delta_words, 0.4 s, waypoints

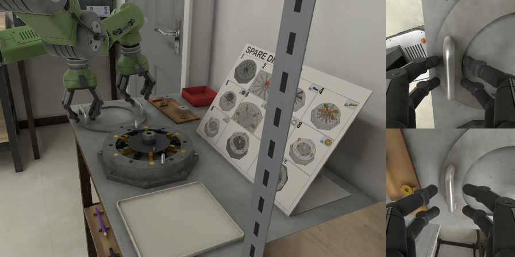R -160 407 1039, 7 98 18, -87 15 -46, 34, tips 18 -25 146, 18 25 147, -18 26 147, -18 -25 146. L -313 448 955, 3 100 -5, 89 0 45, 31, tips 18 25 147, 18 -22 146, -18 -24 147, -18 24 147. Base. Camera 472, 3 44 90, 100 -6 0

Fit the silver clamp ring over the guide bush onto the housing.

R left 1 down 18 away 6 ccw 1 open 1i500500499m500500500r500499500 L left 2 up 5 away 2 tipnear 2 ccw 2 tipright 1 open 5t500500500i500496501m500499500r500501500 B500500500
